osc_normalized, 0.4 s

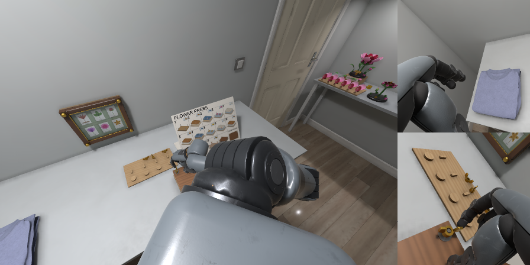R 320 -450 90, 0 -1 -100, 98 -18 0, 25, tips 17 19 123, 26 76 125, 6 44 75, -13 40 66. L 497 161 577, 0 0 -100, -100 0 0, 96, tips 17 13 122, 29 -106 123, 6 -107 125, -18 -107 121. Base. Head -70 45. Camera 79 -77 771, 25 -67 -70, -94 -35 0

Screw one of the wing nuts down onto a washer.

[0.000, 0.000, 0.000, 0.000, 0.000, 0.000, 0.52, 0.000, 0.000, 0.000, -0.001, -0.006, 0.003, 0.000, 0.000, 0.000, 0.000, 0.000, 0.000, 0.000, 0.000, 0.000, 0.000, 0.000, 0.000, -1.00, 0.000, 0.000, 0.000, 0.000, 0.000, 0.000, 0.000, 0.000, 0.000, 0.000, 0.000, 0.000, 0.000, 0.000, -0.001, 0.000, 0.000]
